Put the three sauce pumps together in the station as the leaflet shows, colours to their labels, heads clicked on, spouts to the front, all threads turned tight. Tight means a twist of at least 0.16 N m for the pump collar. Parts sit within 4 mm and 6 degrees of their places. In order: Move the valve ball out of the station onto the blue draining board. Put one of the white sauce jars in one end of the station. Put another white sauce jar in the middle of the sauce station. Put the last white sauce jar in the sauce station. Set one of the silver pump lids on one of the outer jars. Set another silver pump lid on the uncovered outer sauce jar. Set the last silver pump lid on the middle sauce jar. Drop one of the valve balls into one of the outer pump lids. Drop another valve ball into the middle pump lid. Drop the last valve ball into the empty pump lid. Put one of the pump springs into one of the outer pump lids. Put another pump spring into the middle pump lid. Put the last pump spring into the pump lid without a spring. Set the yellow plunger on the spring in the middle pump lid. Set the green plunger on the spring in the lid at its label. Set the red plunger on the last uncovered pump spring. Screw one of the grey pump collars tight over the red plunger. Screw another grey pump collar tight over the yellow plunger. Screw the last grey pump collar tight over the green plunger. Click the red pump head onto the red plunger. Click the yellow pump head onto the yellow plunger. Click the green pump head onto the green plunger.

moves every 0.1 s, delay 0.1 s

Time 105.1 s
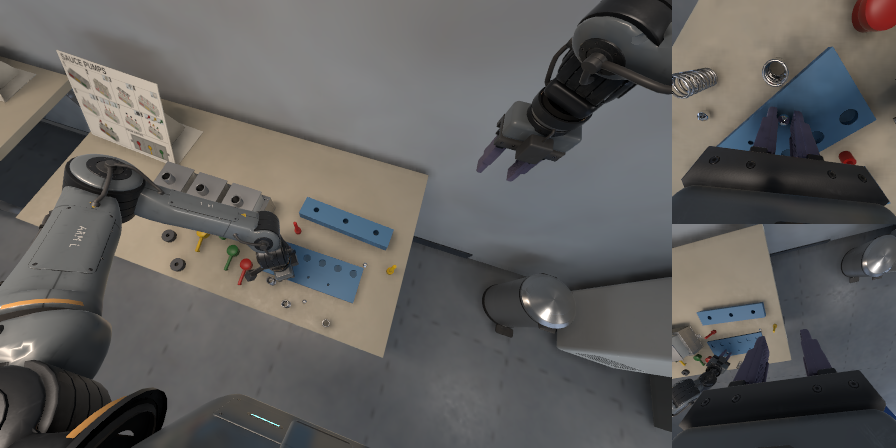C568 R576606324500600501594500465045e591524251 L460714299501600500470500595014e403596310 E519569

hold
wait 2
L498486503e497488503
L495472507
L487463517
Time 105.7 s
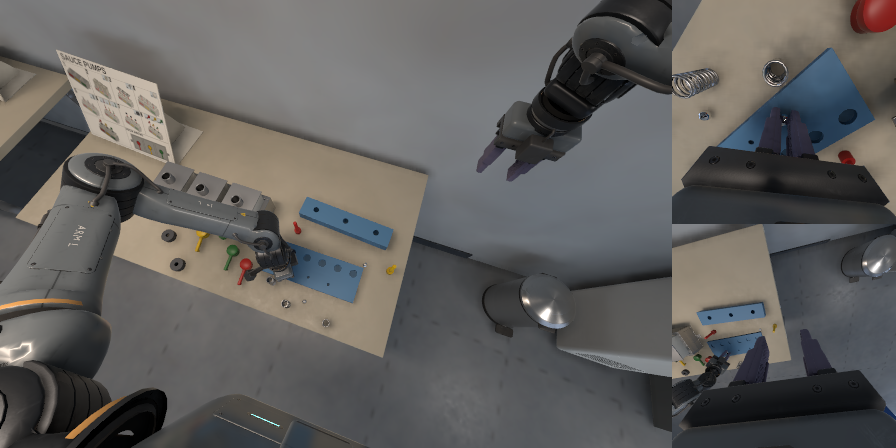C568 R576606324500600501594500465045e591524251 L459710300501600500470500595013e400592311 E519569

L480461525
L477461529
L476464530
L475466532
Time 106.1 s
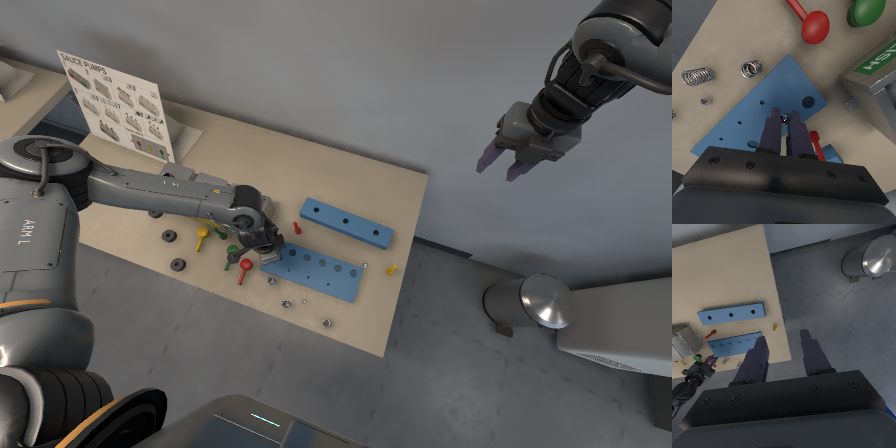C568 R576606324500600501594500465045e592524251 L450693311501600500470500595013e388580308 E519569

L474467534500500501500e480477490
L473470536e482478490
L472473537
L470477538
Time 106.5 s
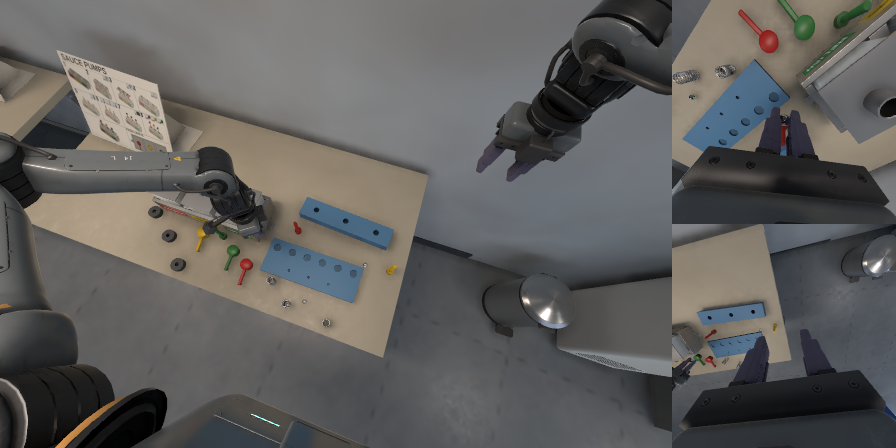C568 R576606324500600501594500465045e592524251 L439679326500600500470500595013e379571303 E519569

L469482539
L470489538
L473498534
L483509522
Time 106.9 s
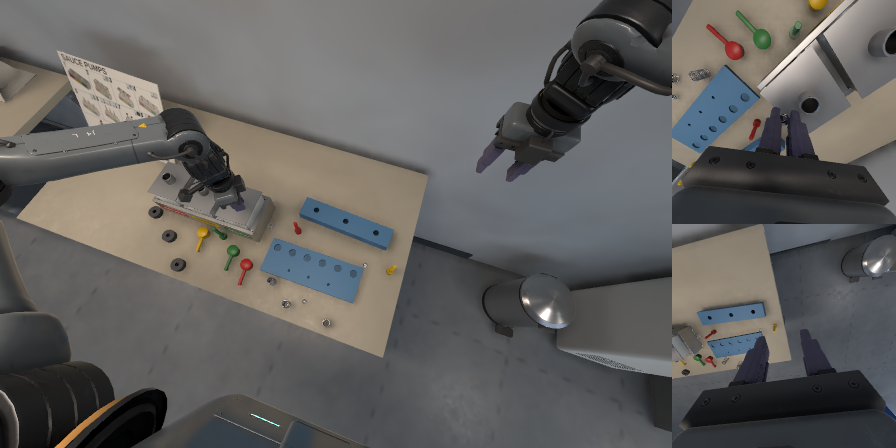C568 R576607324500600501594500465045e592524251 L426673343500600500470500595013e377569301 E519569

L494517508
L500513501
hold
hold
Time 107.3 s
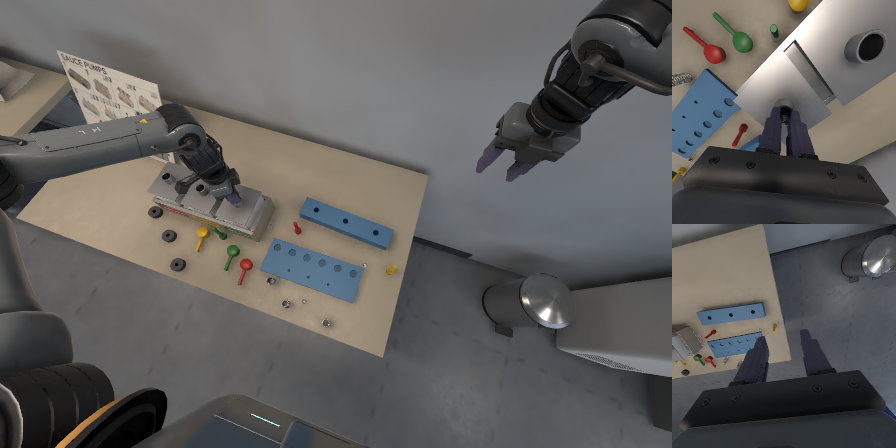C568 R576607324500600500594500465045e592524251 L423678347500600500470500595013e378571302 E519569

hold
hold
hold
hold
L500500500500500500511
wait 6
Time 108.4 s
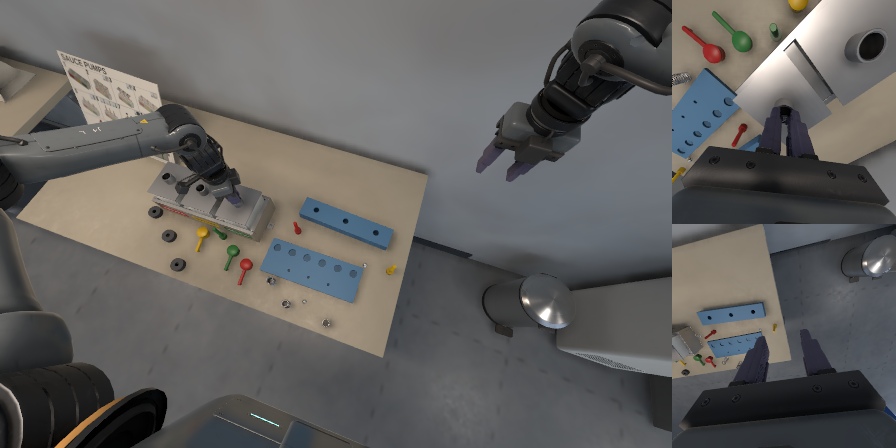C568 R576607324500600501594500465045e592524251 L423677347500600500470500595013e378571302 E519569

hold
hold
hold
hold
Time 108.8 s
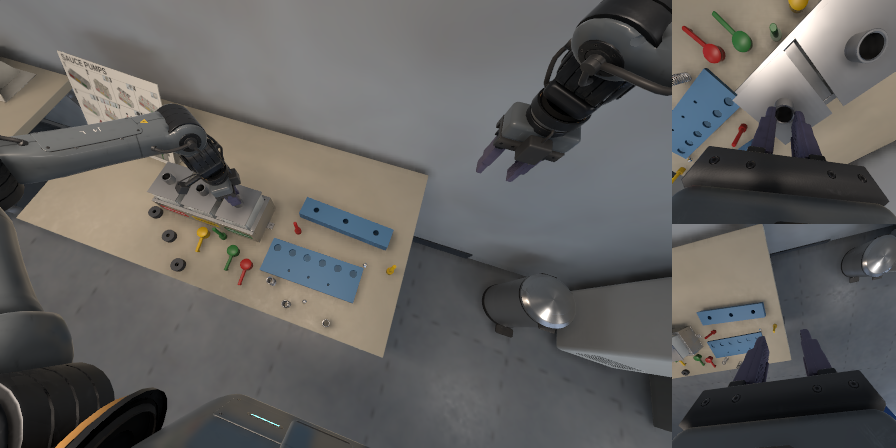C568 R576607324500600501594500465045e592524251 L423677347500600500470500595024e378571302 E519569

hold
hold
L501499499
L510493495500499500500e503494504
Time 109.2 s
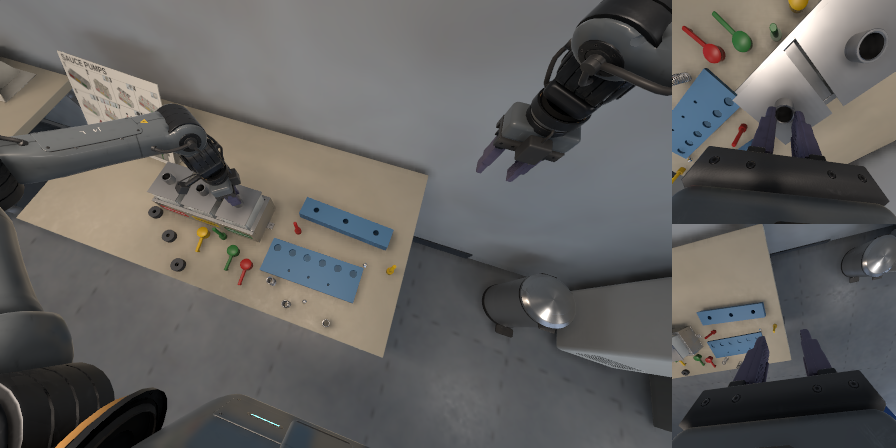C568 R576607324500600501594500465045e592524251 L423677347500600500470500595024e378571302 E519569

L522488491500498500513
L536492486500496500500
L545499481500495500500
L550504479500495500500
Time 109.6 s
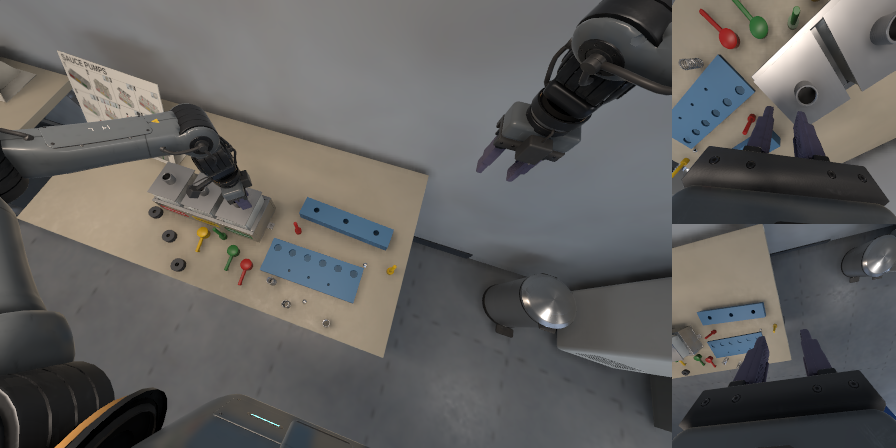C568 R576606324500600501594500465045e592524251 L437674341500600500465500594037e383570306 E519569

L550507479499495500500e531505519
L550508479499495500500
L549508479500495500500
L549509479500495500500
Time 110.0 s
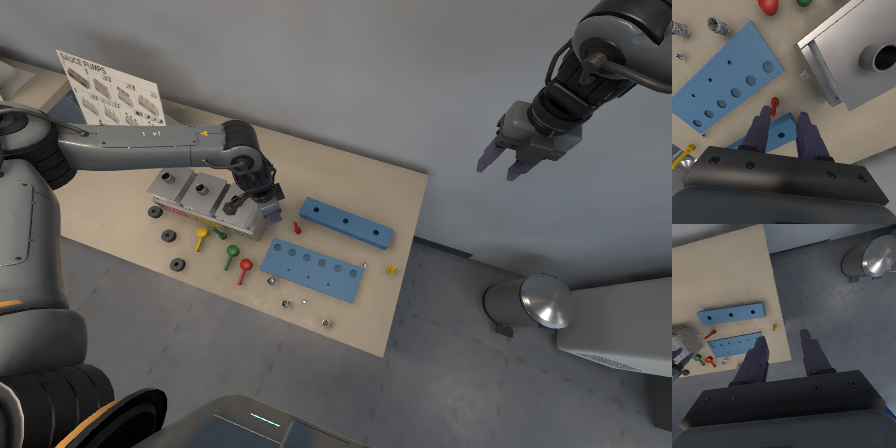C568 R576606324500600501594500465045e591524251 L459677331499600500458500591037e398573314 E519569

L549511479500495499500e539512513
L548514480500495499500e541512511
L547518480500495500500e543517508
L546521480500495500500e545520505
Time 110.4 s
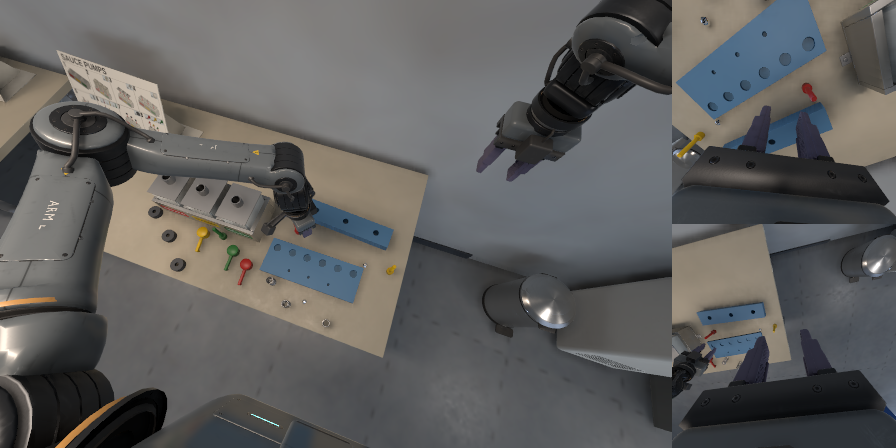C568 R576606324500600501594500465045e592524251 L481684322500600500451500587037e417579318 E519569

L546522480500495500500e545519502
L545522481500495500500e545519499
L545522481500495499500e544521495
L545523481500495499500e544522491
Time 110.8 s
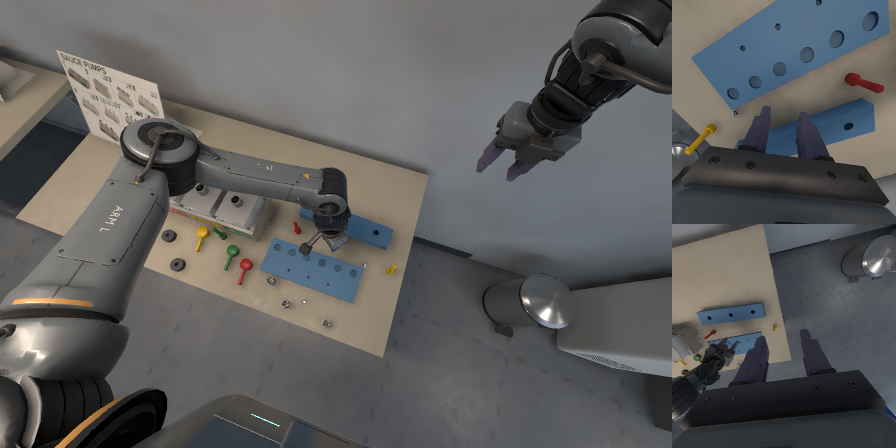C568 R576606324500600500594500465045e591524251 L501693313500600500444500583037e437588317 E519569

L544524481500495500500e545522487
L542526482500495500500e544522484
L538526484501495500500e539521482
L527523488501497500500e529517484
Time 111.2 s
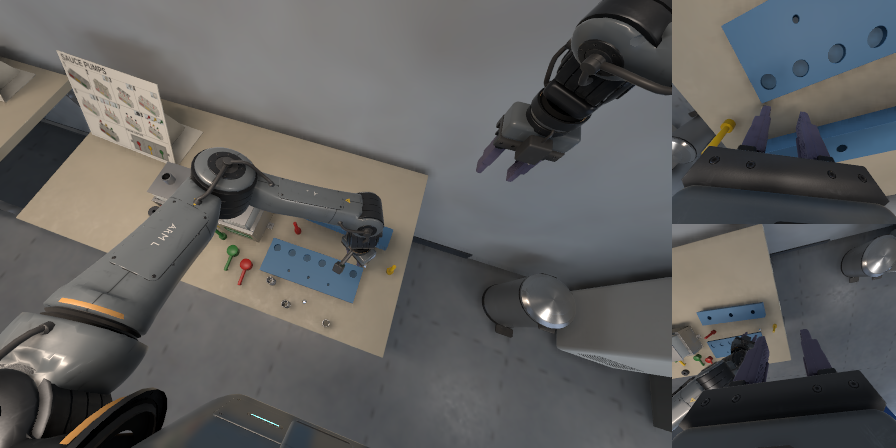C568 R576606324500600500594500465045e591524251 L519705305499600500437500578037e456598310 E519569

L516517493500498499500e518511489
L507509498e508506494
hold
L500500500500500500500
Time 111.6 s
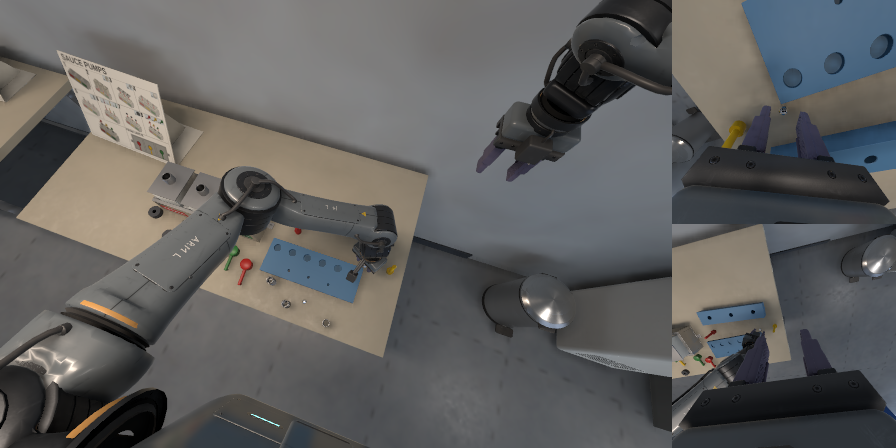C568 R576607324500600501594500465045e592524251 L524710303500600500436500577037e461602307 E519569

hold
L500500500
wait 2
L500509500500500500493
L501517500501500500490
L501518500
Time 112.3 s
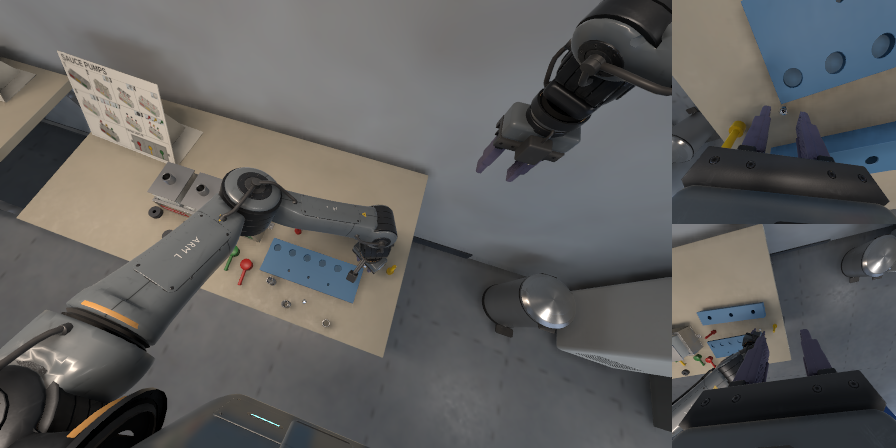C568 R576607324500600501594500465045e592525251 L524713303500600500436500577037e462604305 E519569

L501514500
L500508501
hold
hold
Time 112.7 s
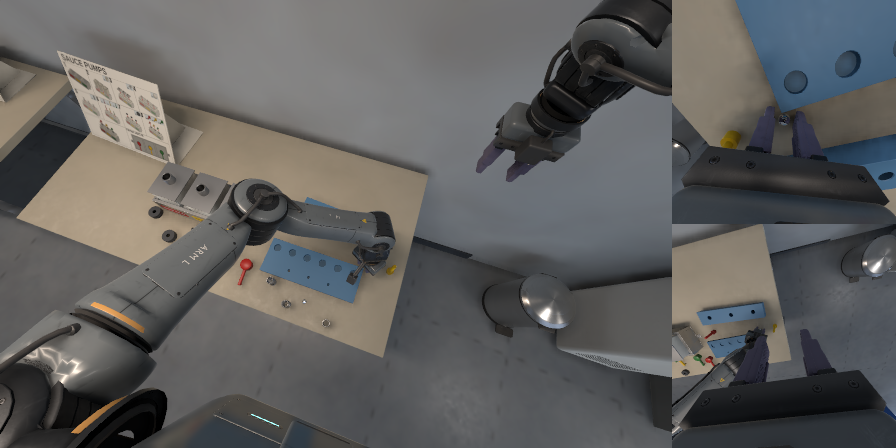C568 R576607324500600501594500465045e592524251 L524718303500600500436500577027e463606304 E519569

L500500500500500500481
hold
hold
hold
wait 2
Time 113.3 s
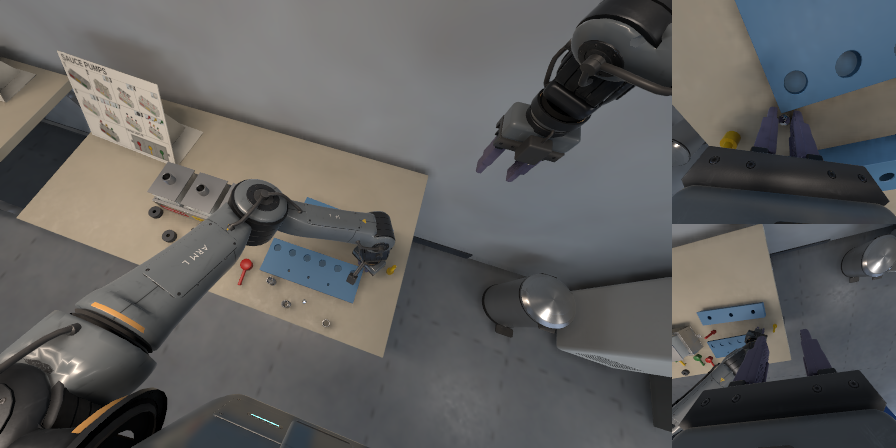C568 R576607324500600501594500465045e592524251 L524718303500600500436500577014e463606304 E519569

hold
hold
L495488502
L488475505
L476468511
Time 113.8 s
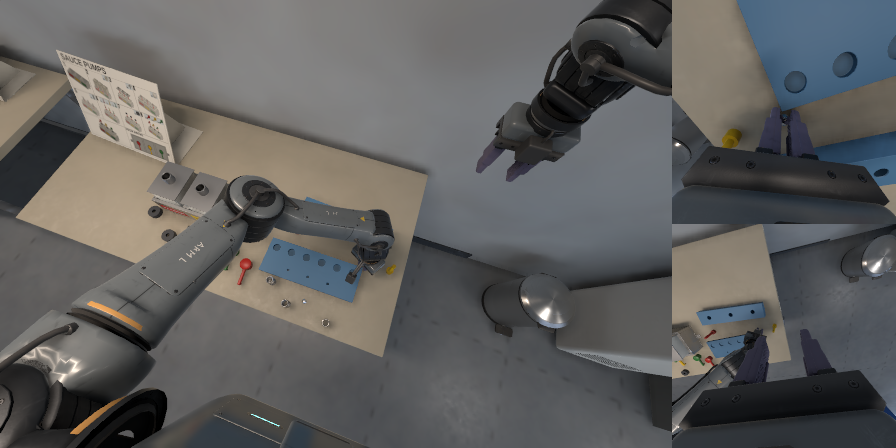C568 R576607324500600501594500465045e592524251 L522712304500600501436499577013e459603307 E519569

L467467514e464476522
L461469515e460475520
L459472516e457478516
L458474517e457479512
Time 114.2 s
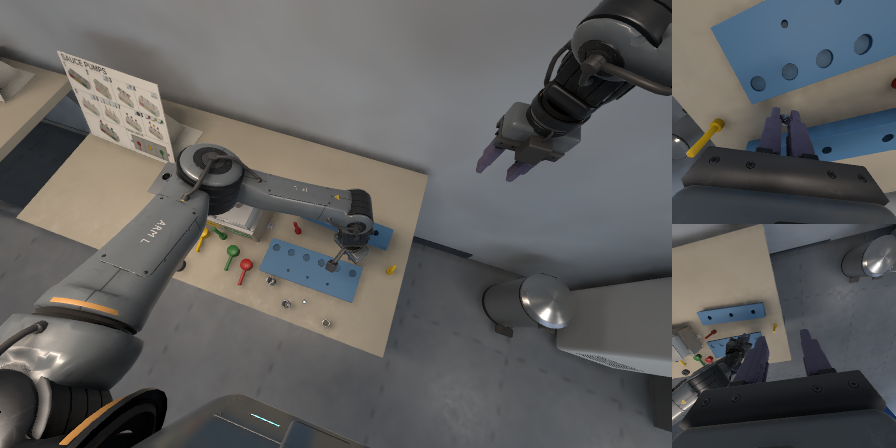C568 R576606324500600501594500465045e592524251 L505698311500600501436500577013e442593316 E519569

L458474517
L459474517
L458475517
L458475517
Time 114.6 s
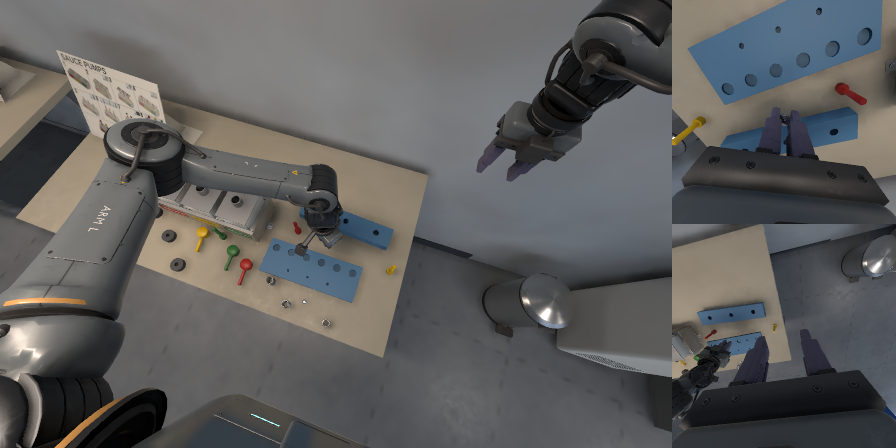C568 R576606324500600501594500465045e592524251 L487687318500600501436500577013e422584318 E519569

L458475517e460478496
L458475517
L457476517
L456478518
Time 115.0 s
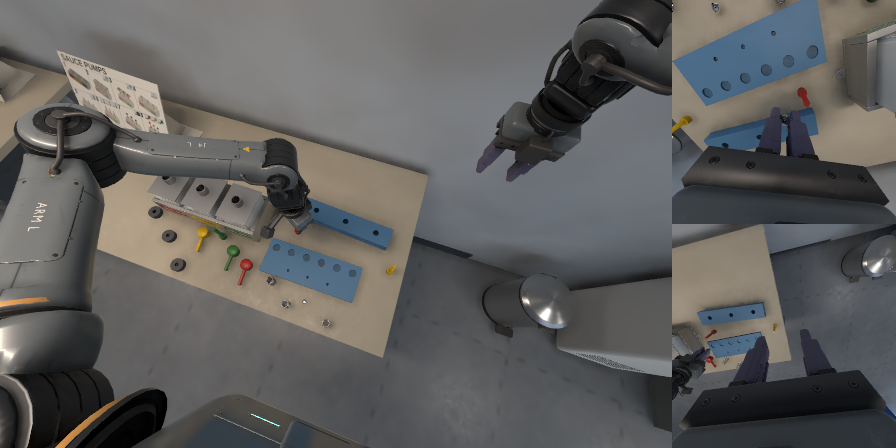C568 R576606324500600501594500465045e592524251 L468676326500600501436500577013e403575315 E519569

L455482518
L454487519e466488484
L453492520e470490484
L452496520
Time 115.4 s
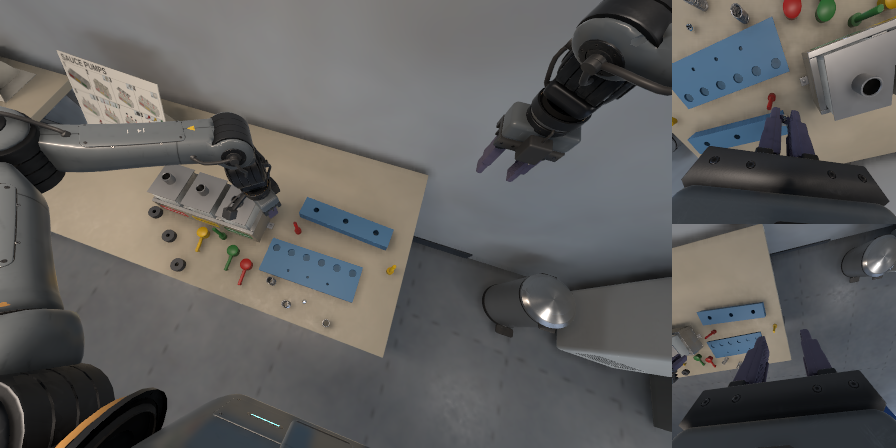C568 R576607324500600501594500465045e592524251 L448670335500600500436500577013e387570308 E519569

L451499519
L451500519
L452500519
L452499520
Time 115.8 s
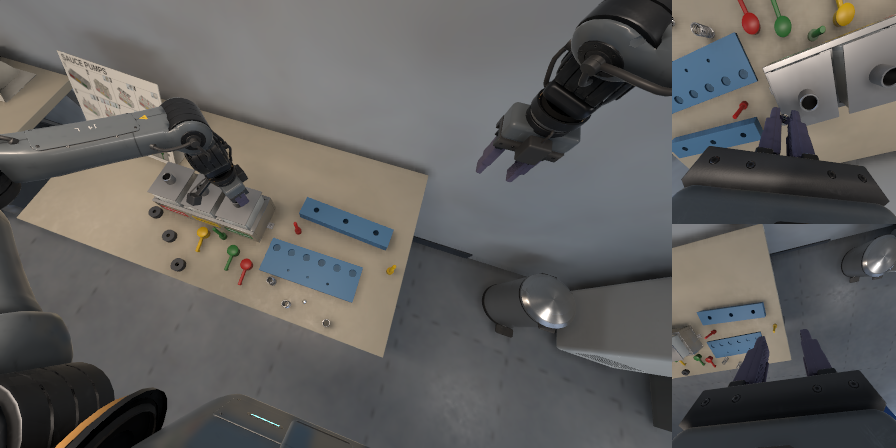C568 R576607324500600501594500465045e592525251 L426669344500600500436500577013e376570300 E519569

L451500520
Re499500500 L451501520e491497492
L452503519
L455507519500500500500
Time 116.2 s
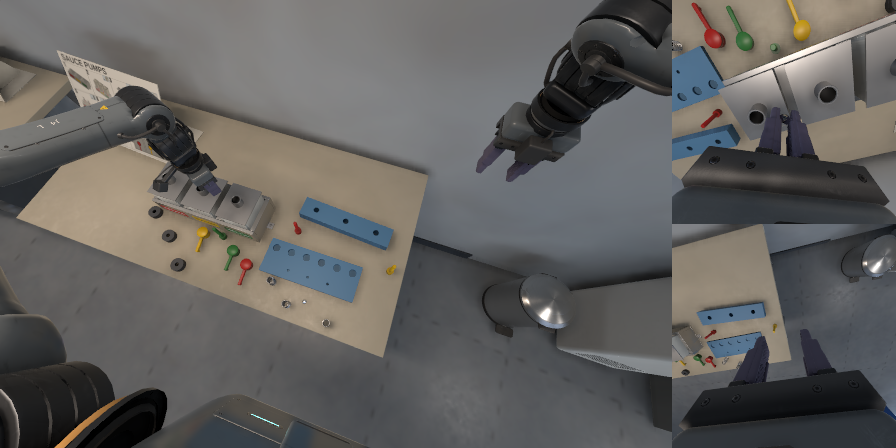C568 R576606324500600501594500465045e592524251 L405670353500600500436500577013e371569296 E519569

L461513516
L476517510
L491518504
L498511500
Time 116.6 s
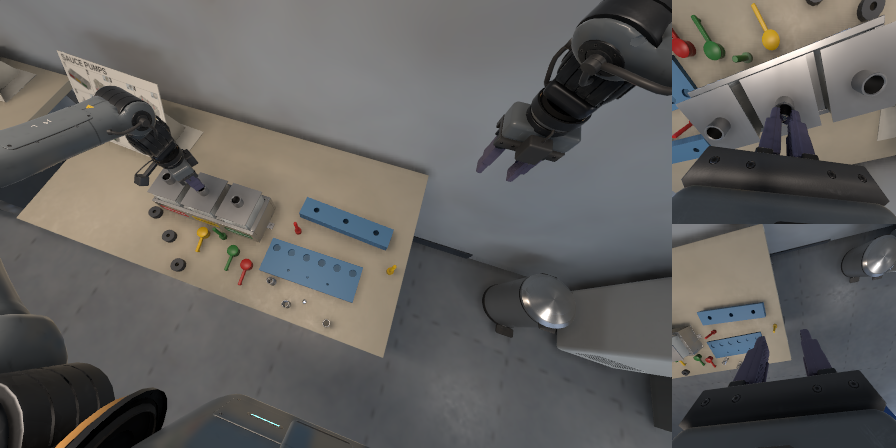C568 R576606324500600501594500465045e591524251 L393676358500600500436500577013e372572297 E519569

L500503500
hold
hold
hold
hold
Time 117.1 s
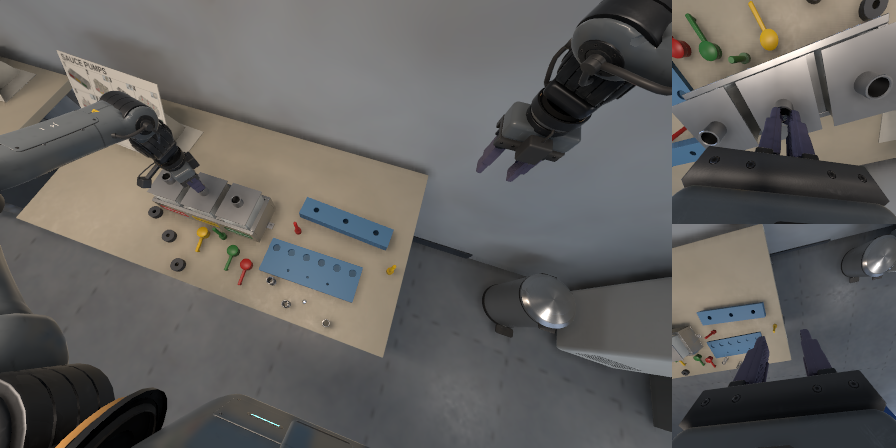C568 R576606324500600501594500465045e591524251 L393677358500600500436500577013e372572297 E519569

hold
L500500500500500500511
hold
hold
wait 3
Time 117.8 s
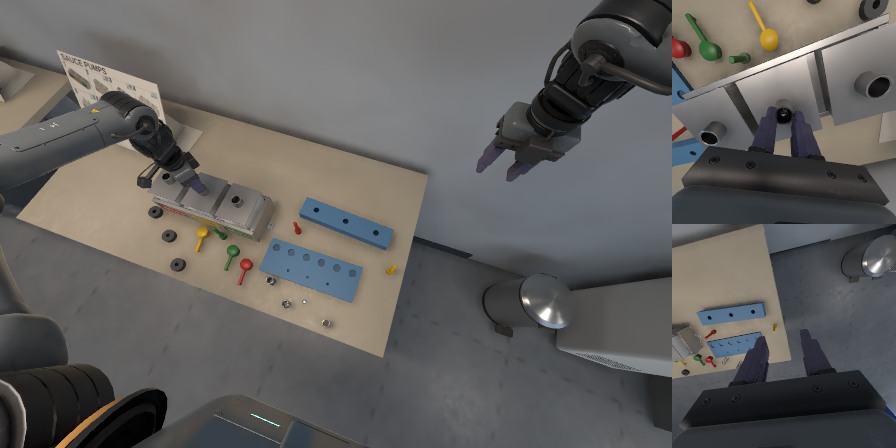C568 R576606324500600501594500465045e591524251 L393677358500600500436500577024e372572297 E519569

hold
hold
hold
hold
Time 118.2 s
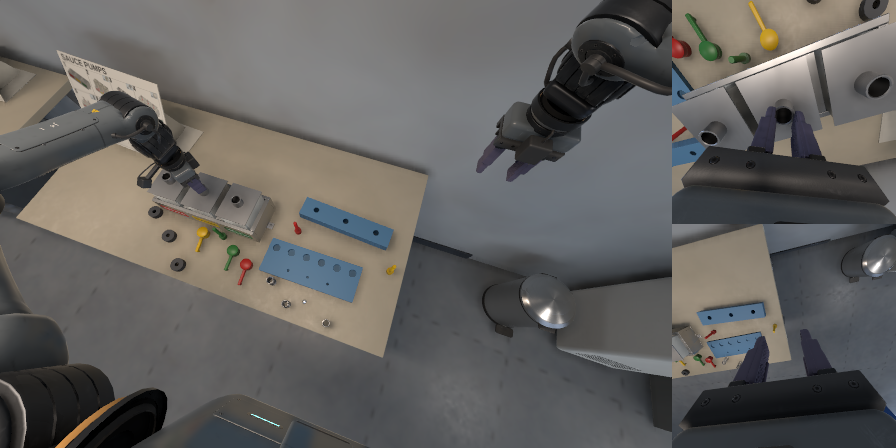C568 R576606324500600501594500465045e591524251 L393677358500600500436500577024e372572297 E519569

hold
hold
L507493492500501500500
L516487483500503500513
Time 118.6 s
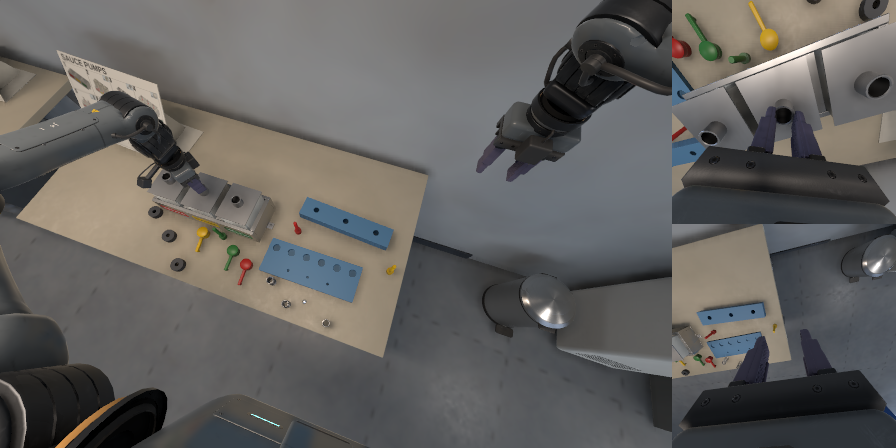C568 R576606324500600501594500465045e591524251 L394676356500600500436500577024e371572296 E519569

L526490474500505500500
L534496467500506500500
L537502463499506500500e495498495
L537505462499506500500e499498499
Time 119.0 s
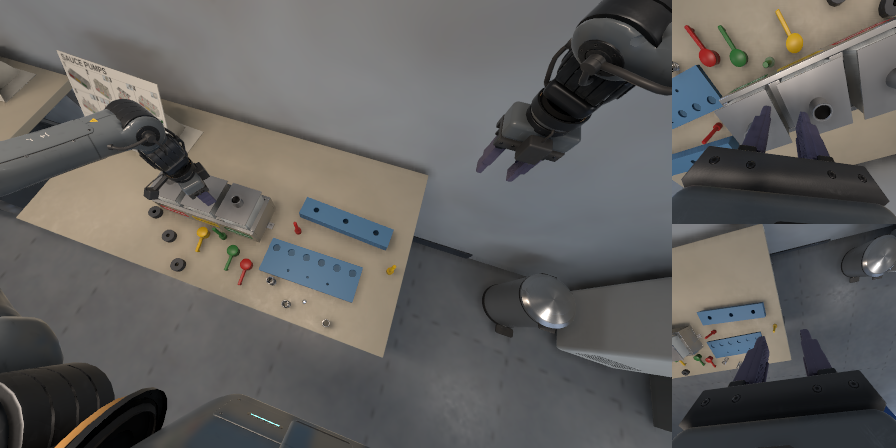C568 R576606324500600501594500465045e591524251 L408674342500600500443500582037e367570292 E519569

L537505463500506500500
L537506463500506500500
L537507463500506500500
L536507463499506500500
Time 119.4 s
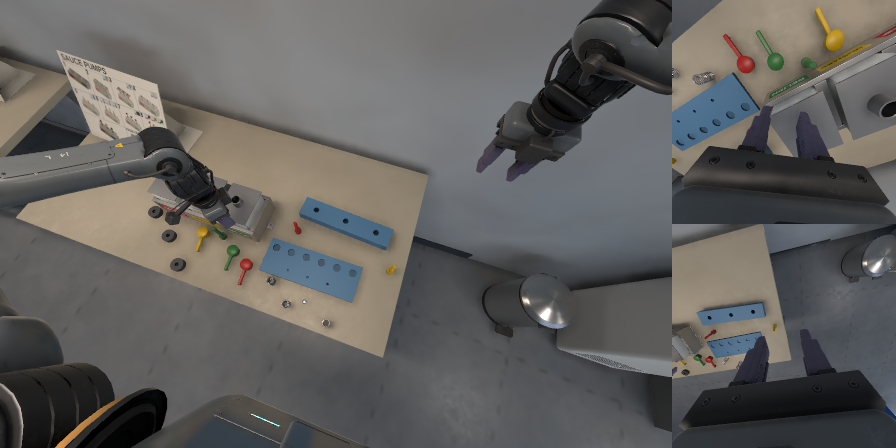C568 R576606324500600501594500465045e591524251 L424676326499600500451499587037e369571294 E519569

L536509463499506500500
L536513464500507500500e518506518
L535516464500507499500e522508519
L534517465500506499500
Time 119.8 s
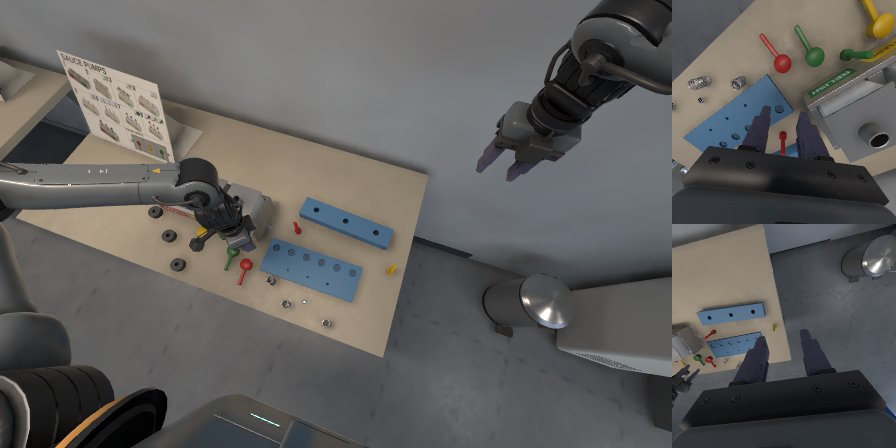C568 R576606324500600500594500465045e591524251 L440682309500600500460500592037e377575301 E519569

L534519465500506500500
L535520465499506500500
L535520466499506500500
L533520466500506500500e543522517
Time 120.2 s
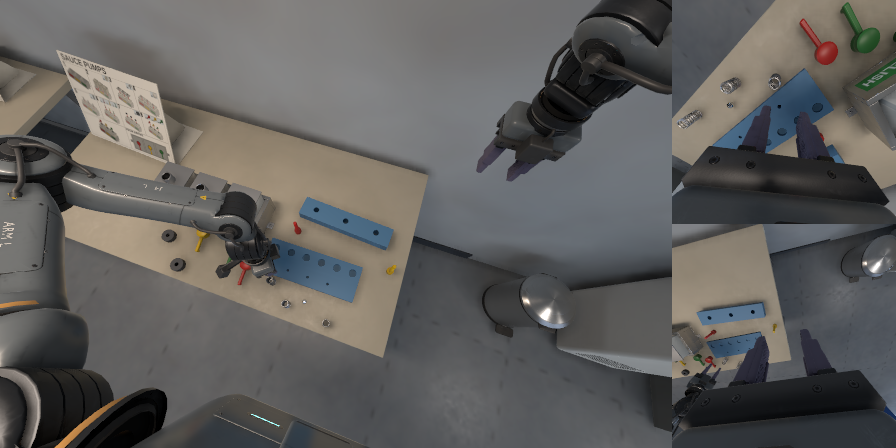C568 R576606324500600500594500465045e591524251 L455690294499600499469500595037e393584310 E519569

L533522466500506500500e545524514
L533523467500506500500e544528509
L530527470500506499500e541529503
L524529475500506499500
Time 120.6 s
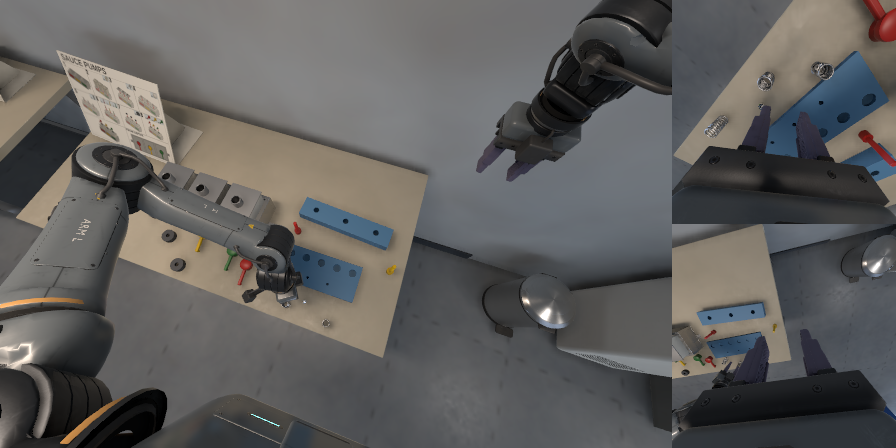C568 R576606324500600500594500465045e591524251 L469701279500600500477500597037e413596313 E519569

L516526483500505500500
L509520490500503500500
L504511496
hold
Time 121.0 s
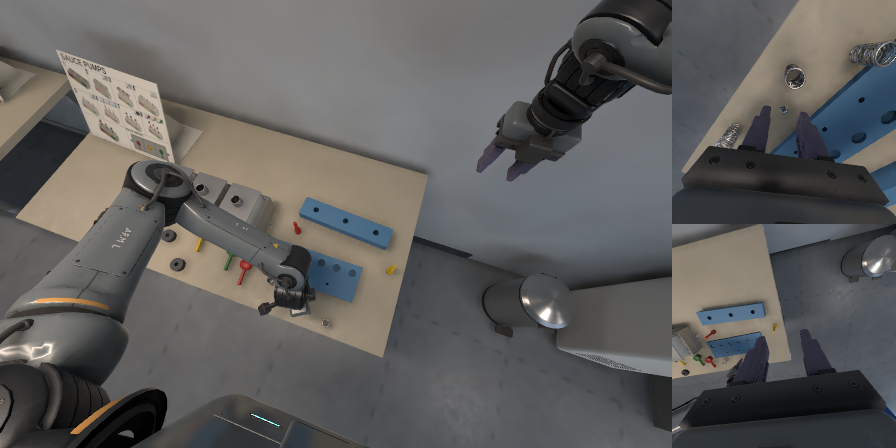C568 R576606324500600501594500465045e591524251 L473710274499600500482500598037e420603312 E519569

hold
hold
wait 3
L500509500500500500493
L500517500500500500490
